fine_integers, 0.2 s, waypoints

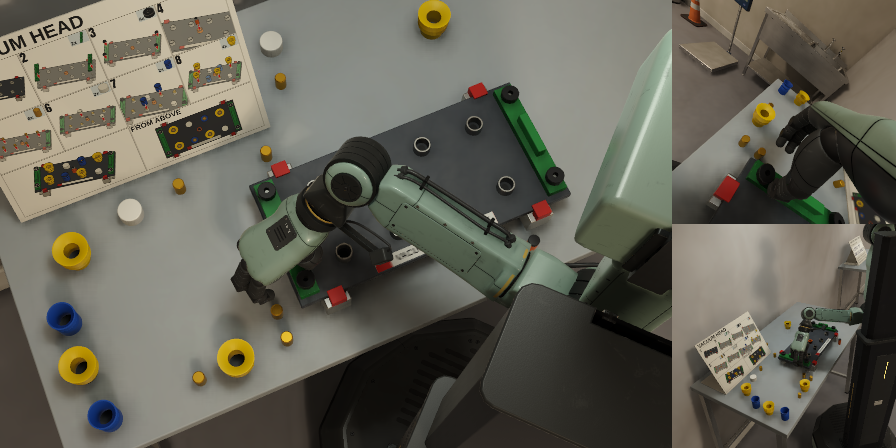R 15 381 930, -1 0 -100, -77 64 1, 53, tips 13 10 149, 31 83 150, 8 83 150, -13 49 80. Base. Camera -297 164 2245, 30 13 -94, 41 -91 1
1476,38072,92993,13285,-28383,-84,5349,1334,1031,14936,3123,8287,14961,837,8293,14958,-1329,4870,7982,0,0,0

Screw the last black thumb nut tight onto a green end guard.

1336,38134,92959,13305,-28386,-66,3523,1934,2931,14836,3120,8290,14958,834,8296,14954,-1327,4870,7992,-31,0,5
